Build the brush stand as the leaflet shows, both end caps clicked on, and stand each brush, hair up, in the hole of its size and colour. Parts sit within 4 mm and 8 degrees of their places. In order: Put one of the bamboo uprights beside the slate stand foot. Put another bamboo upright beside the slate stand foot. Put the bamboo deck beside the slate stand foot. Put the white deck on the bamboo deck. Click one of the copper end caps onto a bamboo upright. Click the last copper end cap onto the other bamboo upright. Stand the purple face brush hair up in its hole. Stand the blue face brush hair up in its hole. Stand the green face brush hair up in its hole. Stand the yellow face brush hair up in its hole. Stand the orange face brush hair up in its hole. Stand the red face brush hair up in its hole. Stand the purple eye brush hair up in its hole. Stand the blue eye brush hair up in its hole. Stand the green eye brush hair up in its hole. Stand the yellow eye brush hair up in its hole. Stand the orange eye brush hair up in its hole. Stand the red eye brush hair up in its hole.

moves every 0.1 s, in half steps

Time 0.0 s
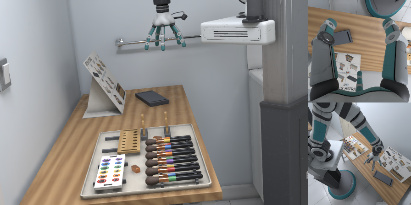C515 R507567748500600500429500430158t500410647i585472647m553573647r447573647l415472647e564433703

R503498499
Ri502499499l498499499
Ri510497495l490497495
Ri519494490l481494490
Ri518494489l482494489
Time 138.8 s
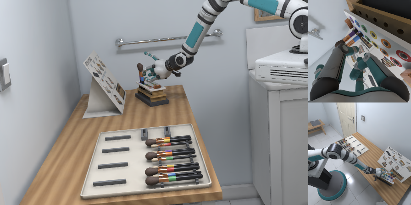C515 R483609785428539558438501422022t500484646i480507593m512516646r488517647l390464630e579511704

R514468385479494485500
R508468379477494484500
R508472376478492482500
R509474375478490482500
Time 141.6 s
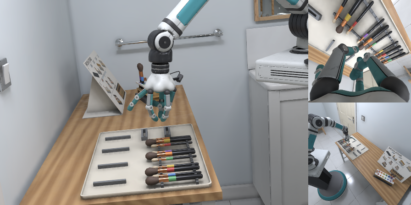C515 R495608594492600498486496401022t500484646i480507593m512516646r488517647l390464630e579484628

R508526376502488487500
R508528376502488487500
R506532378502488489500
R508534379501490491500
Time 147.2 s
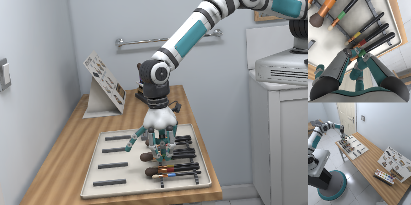C515 R494623558501600498497498400017t500490649i480507593m510517649r489516650l390464630e570510606

R484472615496510512500
R484474615496510512500
R486474615496510512500
R488474616497510515500
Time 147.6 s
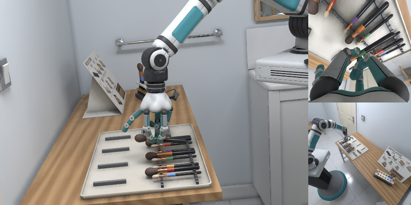C515 R490618582492600495489494401017t500490649i480507593m510517649r489516650l390464630e572496620

R488474616497512518500
R489476614497512518500
R489476614497512518500
R491476615499512519500
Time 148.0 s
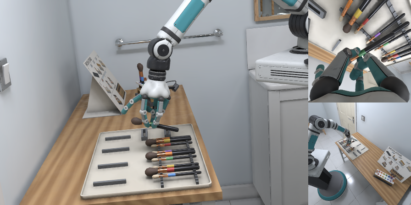C515 R486613607478597493482489402017t500490649i480507593m510517649r489516650l390464630e576486632

R493478616501512520500
R494478615501512520500
R495478613501512520500
R495478613504514519500
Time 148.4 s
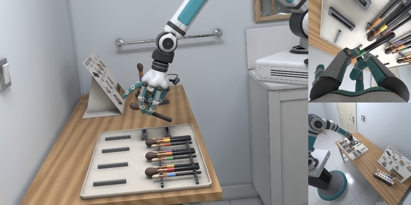C515 R484608632464593496475486404017t500490649i480507593m510517649r489516650l390464630e581479643

R498480613505514521500
R498480613504512522500
R498482613504512522500
R498480615505514521500
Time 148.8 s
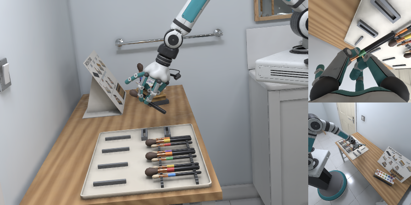C515 R482604656449586502468484407017t500490649i480507593m510517649r489516650l390464630e584476652

R500482616508514520500
R501482618510514521500
R503484619510514521500
R502484623511514522500
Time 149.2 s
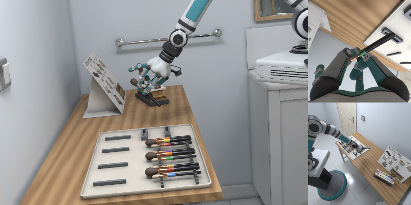C515 R481601681438577512462484409017t500490649i480507593m510517649r489516650l390464630e586475660

R504484624512514521500
R506486621514514519500
R506486618515514520500
R507486617515514520500
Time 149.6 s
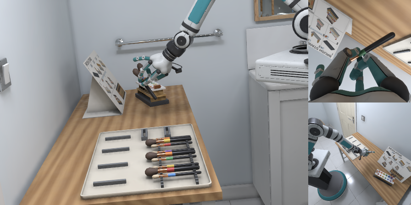C515 R481598707429565526455486412017t500490649i480507593m510517649r489516650l390464630e586478669

R507486617515514520500
R507486617517514521500
R508486615518514520500
R509488613519512518500
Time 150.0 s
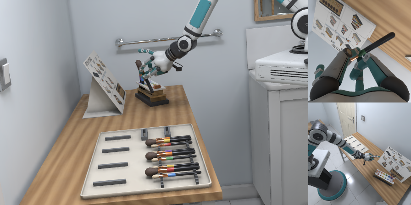C515 R481595733423551540448489415017t500490649i480507593m510517649r489516650l390464630e585482678

R509490613521512519500
R510490616522512520500
R511490614522512520500
R511490614522512520500
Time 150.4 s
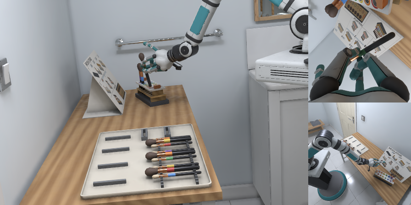C515 R482592758421532553443494418017t500490649i480507593m510517649r489516650l390464630e582491689

R512492613522512520500
R511494607524512519500
R505498598522510518500
R496506583517508514500
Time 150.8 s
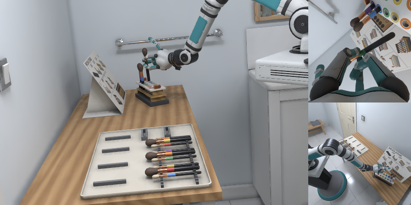C515 R484591782423512563437499422017t500490649i480507593m510517649r489516650l390464630e580504700

R489512565512506508500
R483516542507502505500
R480516525
R484514516
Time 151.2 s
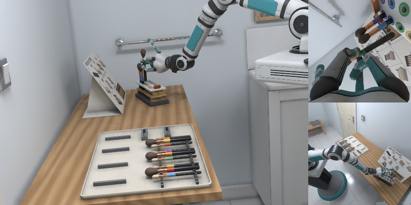C515 R480594792424505565435500424017t500490649i480507593m510517649r489516650l390464630e578515706

R490508510
R498504503
hold
hold
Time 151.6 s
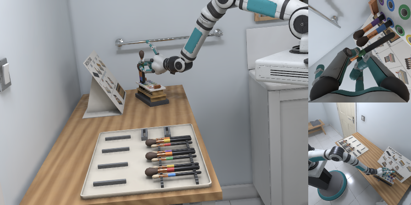C515 R478596794424505565435500424017t500490649i480507593m510517649r489516650l390464630e577518706

hold
hold
hold
hold
R504496498
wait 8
R503502499501500498500
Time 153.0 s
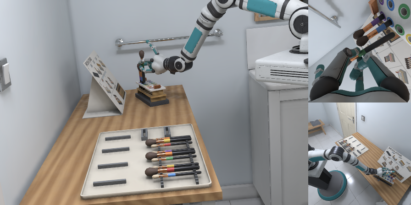C515 R478596793424505565435500424017t500490649i480507593m510517649r489516650l390464630e577517706

R506508499502500497500
R506514499501500496500
R504520501
R503528499501500498500
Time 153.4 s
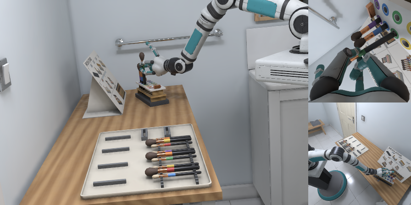C515 R479599793424507565435502424017t500490649i480507593m510517649r489516650l390464630e577519706

R503536499
R503536499496500495500
R503536499490500490500
R502530501485500483500
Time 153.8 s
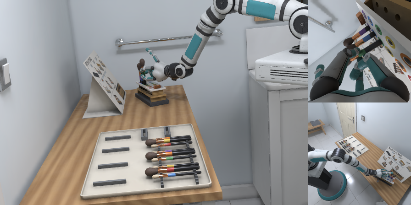C515 R478608793424512564435503424017t500490649i480507593m510517649r489516650l390464630e576523707

R502526501482500478500
R502518501484500481500
R503514499487500486500
R503508499
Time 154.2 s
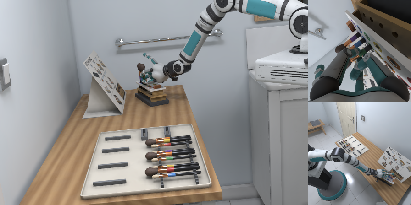C515 R478613793427529562436503423017t500490648i480507593m510517649r489516650l390464630e576521707

R503500499497500498500
R503498499
hold
Rt500496500m504501500r498502500
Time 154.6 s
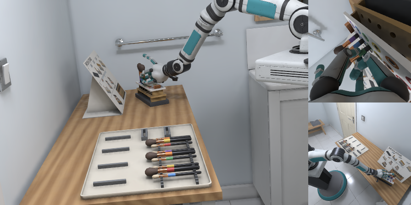C515 R478614793428531562436503423017t500490648i480507593m510517649r489516650l390464630e576521707

Rm505501500r497502500
Rt500496500m505500500
Rt500496500m503502500r498502500
Rt500496500m500502500r499502500
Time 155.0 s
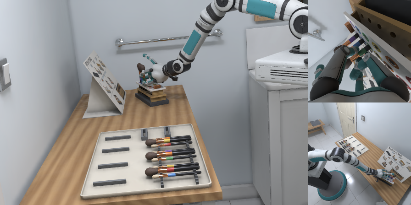C515 R478614793428531562436503423026t500484648i480507593m515518649r486518650l390464630e576521707

Rt500498499m498501499r500501499
hold
Rt500501499m498499499r501499499
Rm499499498r501498498
hold
Rm499499499r501498499
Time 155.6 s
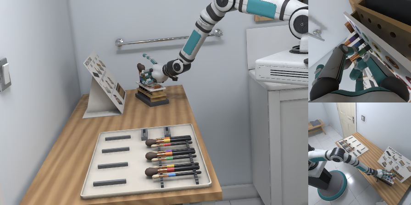C515 R478614793428531562436503423023t500484647i480507593m512517647r487517647l390464630e576521707

hold
hold
hold
hold
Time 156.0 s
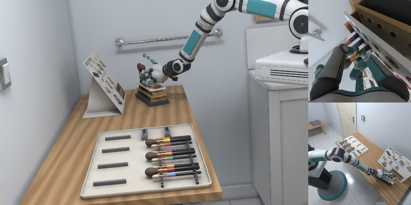C515 R478614793428531562436503423022t500484647i480507593m512517647r488516647l390464630e576521707

R509496494
R515492489
R523484477498500499500
R528476463498500496500
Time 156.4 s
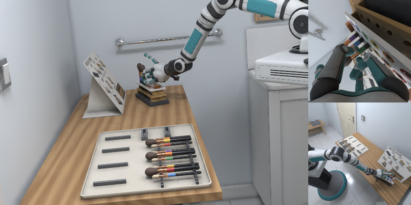C515 R481612791428531562436503423022t500484647i480507593m512517647r488516647l390464630e577517706

R528464442495498494500
R525452422490494490500
R517442405485492487500
R512436394484492484500
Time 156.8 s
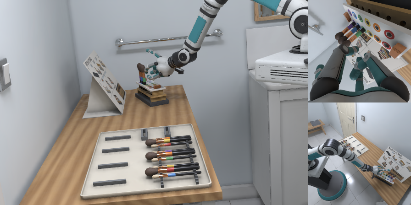C515 R486603775428540557438502421022t500484647i480507593m512517647r488516647l390464630e581500698

R509436385483490483500
R507442381483488483500
R508448379484488481500
R508454376482488480500
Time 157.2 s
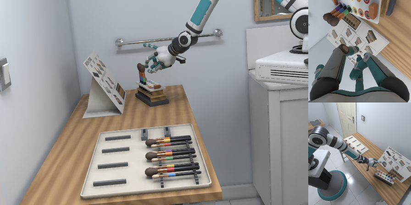C515 R488592750430555546445500417022t500484647i480507593m512517647r488516647l390464630e588482683

R508460372482486480500
R508468369484484481500
R508476369485484480500
R508484369486484478500
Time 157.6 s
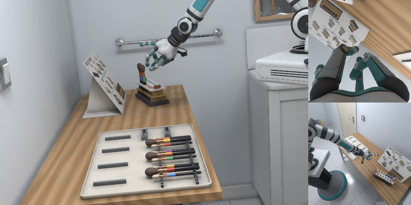C515 R489586726434567534452497412022t500484647i480507593m512517647r488516647l390464630e596471670

R506494368485482475500
R506502365487482474500
R506510365488482475500
R507518366489482473500
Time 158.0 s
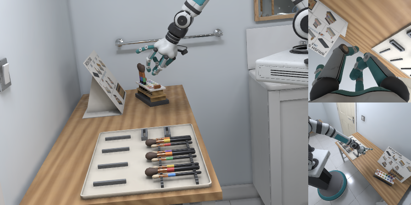C515 R491587694445582518464496407022t500484647i480507593m512517647r488516647l390464630e599468661

R507526371489480470500
R507532374489480470500
R506540375492480470500
R506548378494480469500
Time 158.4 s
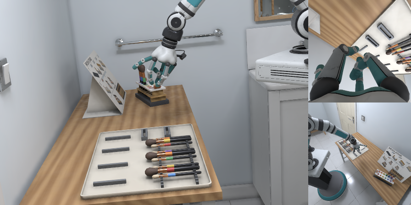C515 R493594667463593506476497403022t500484647i480507593m512517647r488516647l390464630e594470654

R507554381494482469500
R507558384494482469500
R505564387496482471500
R505568391498482472500
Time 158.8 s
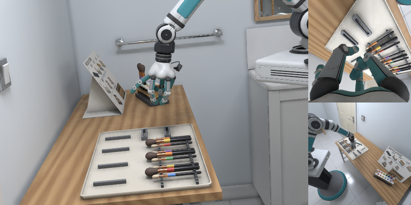C515 R495607642485599500489498401022t500484647i480507593m512517647r488516647l390464630e582478646

R506570400501484474500
R506570410501486477500
R507564430500488483500
R505554450500492490500
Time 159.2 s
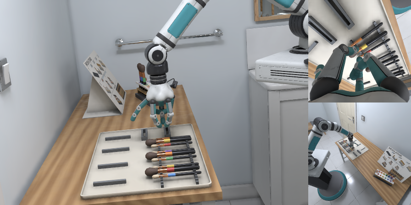C515 R496621624501600501499501400022t500484647i480507593m512517647r488516647l390464630e570492636

R504536473499496494500
R504522491
R503508499
R503500499500500500500
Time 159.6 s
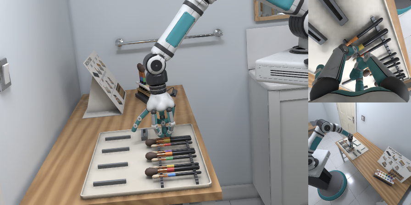C515 R497629619505600500502500400022t500484647i480507593m512517647r488516647l390464630e567496634

hold
hold
hold
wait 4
R502512501
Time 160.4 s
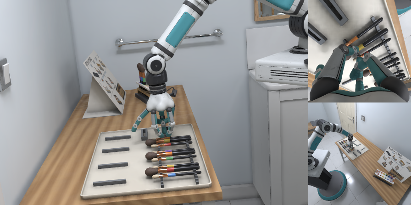C515 R497629619505600500502500400022t500484647i480507593m512517647r488516647l390464630e567496634

R502528501
R502534501
R502530501
R503518499
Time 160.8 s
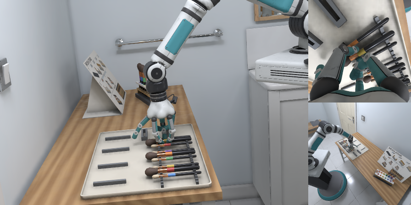C515 R497636619506600500502500400022t500484647i480507593m512517647r488516647l390464630e564500634

hold
hold
hold
Rt500505500m498497500r502498500
hold
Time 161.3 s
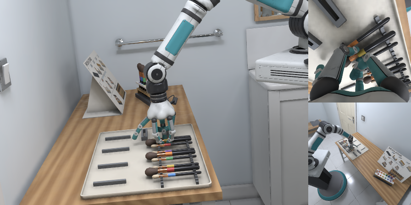C515 R496636619505600500502500400019t500486647i480507593m511515647r488515647l390464630e564501634

Rt500505500r502498500
Rt500505499m498497500r502498500
Rt500506499r502497500
hold
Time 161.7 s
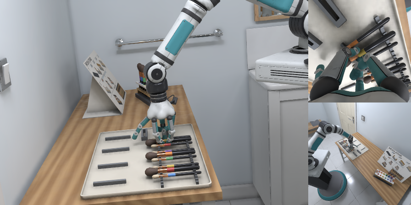C515 R496636619505600500502500400017t500488649i480507593m510515648r489515648l390464630e564501634

Rt500507498m499497500r501497500
Rt500510495
Rt500512493m500496500r500496500
hold
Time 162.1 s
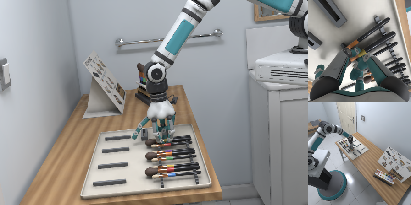C515 R496636619505600500502500400017t500490648i480507593m511516650r489516650l390464630e564501634

hold
Rt500503498r502496499
R503498499t500504497r501496499
R503492499t500507496
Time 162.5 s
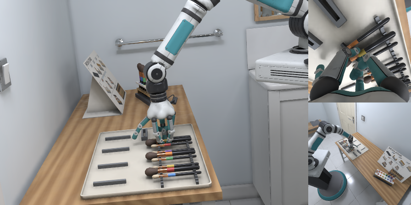C515 R496636619505600500502500400017t500489648i480507593m511516650r489516650l390464630e564501634

R504482501t500509495
R503468507501500503500t500511494
R502456518499502504500
R502448540499506509500
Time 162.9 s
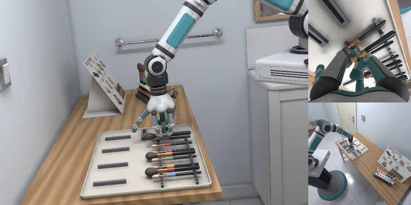C515 R496629622503600500501500400017t500491646i480507593m511517651r490518651l390464630e567496635

R500442560499508516500
R502444582500512522500
R502446599502514526500
R501450608502516528500
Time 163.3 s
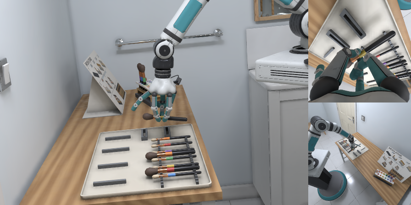C515 R496619637489599500493499400017t500492646i480507593m511518651r490518651l390464630e575484644

R500452609503516531500
R500454609503516531500
R502456610504516529500
R502460610506516531500
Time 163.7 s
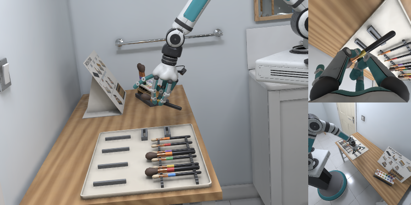C515 R494608664465593505480498402017t500492646i480507593m511518651r490518651l390464630e585476653

R502462610507514532500
R500462612508514530500
R499464614508516530500
R500468616508516530500
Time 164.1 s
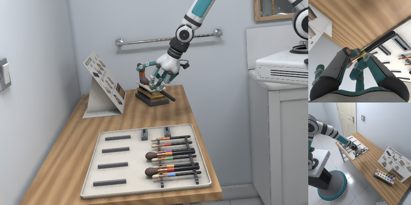C515 R493600688445582515470497405017t500492646i480507593m511518651r490518651l390464630e592472661

R500470619510516531500
R501472622511514530500
R502474623514514529500
R501478622514514529500
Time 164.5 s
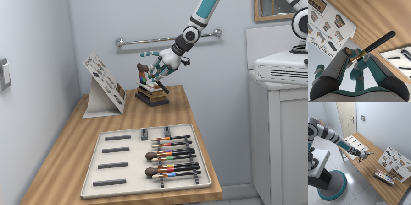C515 R492595711433569525462497408017t500492646i480507593m511518651r490518651l390464630e593473669

R499480621514514529500
R499482618516514530500
R500486619518514530500
R500490619518512530500
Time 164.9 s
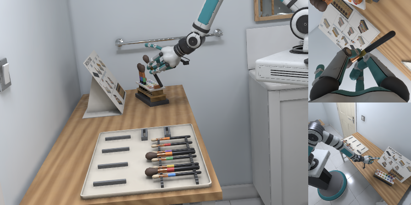C515 R490591737423550539453498412017t500492646i480507593m511518651r490518651l390464630e591478680

R499492618518510530500
R499496618518510530500
R500498616520508531500
R496502611521506529500
